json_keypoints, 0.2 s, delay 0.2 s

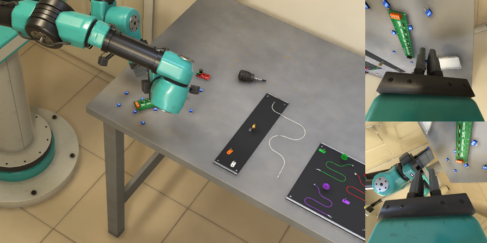R 714 -35 153, -64 57 -51, 34 -38 -86, 15. L 620 36 75, 28 8 -96, -74 66 -16, 8. Camera 1380 -1098 1416, -30 58 -75, 84 53 7
{"right": {"points": [791.3, -104.4, 213.3, 707.9, -28.8, 167.9, 720.0, -42.2, 137.4]}, "left": {"points": [586.9, 26.3, 190.4, 609.6, 45.3, 73.2, 630.5, 26.6, 77.7]}}

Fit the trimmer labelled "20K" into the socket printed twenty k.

{"right": {"points": [753.9, -35.9, 179.6, 659.7, 32.0, 144.6, 675.6, 28.8, 113.2]}, "left": {"points": [550.4, 36.6, 201.2, 597.9, 46.8, 90.7, 602.7, 21.9, 93.4]}}
